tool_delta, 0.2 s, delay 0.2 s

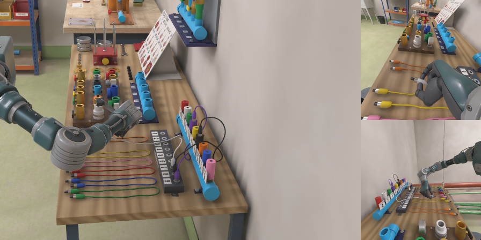R -233 863 1565, -48 88 5, 11 0 99, 2, tips 18 35 107, 18 58 109, 7 45 63, -10 43 56, -22 42 51. Base. Camera 915, 2 44 90, 100 -5 0

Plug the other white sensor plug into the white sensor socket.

R502521418499469494498t504528479i507473477m500499501r500499500l500500500 B500500500
